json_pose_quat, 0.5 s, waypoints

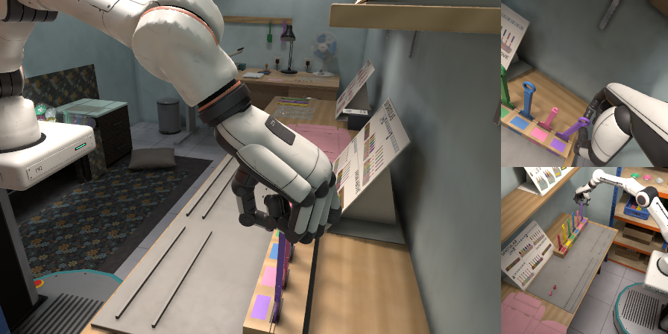R 827 -300 1023, -4 6 -100, 100 -3 -4, 7, tips 25 46 154, 25 88 157, 9 61 104, -14 57 92, -31 57 82. Base. Camera 864 -710 1315, -19 89 -42, 98 22 3
{"arm": {"position": [0.827, -0.300, 1.023], "rotation": [0.035, -0.718, -0.695, -0.009], "gripper": 0.007, "thumb": [0.025, 0.046, 0.154], "index": [0.025, 0.088, 0.157], "middle": [0.009, 0.061, 0.104], "ring": [-0.014, 0.057, 0.092], "little": [-0.031, 0.057, 0.082]}, "base": [0.000, 0.000, 0.000]}

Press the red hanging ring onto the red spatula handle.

{"arm": {"position": [0.828, -0.296, 1.050], "rotation": [0.038, -0.712, -0.701, -0.015], "index": [0.025, 0.087, 0.157], "middle": [0.009, 0.062, 0.105], "ring": [-0.014, 0.057, 0.094], "little": [-0.030, 0.056, 0.084]}}
